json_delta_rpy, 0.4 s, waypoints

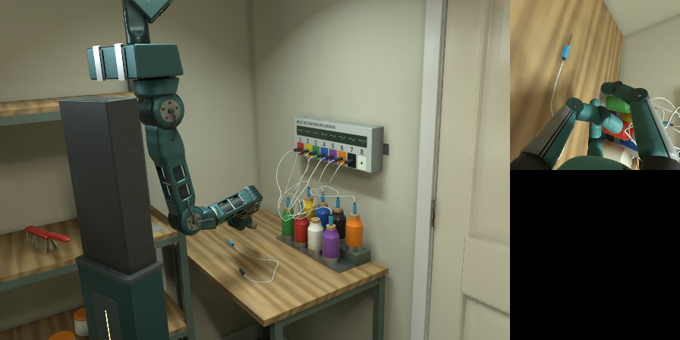R 503 71 131, 71 43 -56, 70 -52 50, 29, tips 0 29 106, 17 10 153, -17 10 153. Base. Camera -727 -948 755, 77 59 -25, 60 -80 -5

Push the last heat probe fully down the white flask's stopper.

{"arm": {"position": {"x": 14.4, "y": 33.9, "z": -19.5}, "rotation": {"roll": 9.9, "pitch": 20.9, "yaw": -17.1}, "thumb": {"thumb_x": 0.0, "thumb_y": 0.1, "thumb_z": -0.1}, "index": {"index_x": 0.0, "index_y": 0.1, "index_z": 0.6}, "middle": {"middle_x": -0.1, "middle_y": -0.4, "middle_z": 0.0}}, "base": {"forward": 0.1, "left": 0.0, "turn_left": 0.0}}
